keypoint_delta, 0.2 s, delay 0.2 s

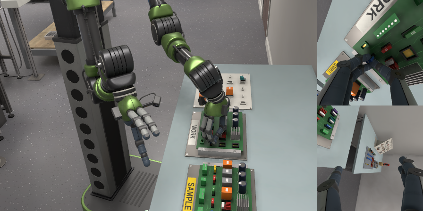R -68 530 635, 36 41 -84, 16 -91 -38, 126, tips 0 -75 146, 12 74 147, -12 74 147. L 126 745 917, -15 95 -26, 83 26 50, 0, tips 0 7 144, 12 -7 146, -12 -1 145. Base. Camera 787, -4 54 84, 100 8 0

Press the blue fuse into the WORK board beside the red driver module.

R500500500i500500500m500500500 L500508501500500500500500500t500496499i500508497m500501500
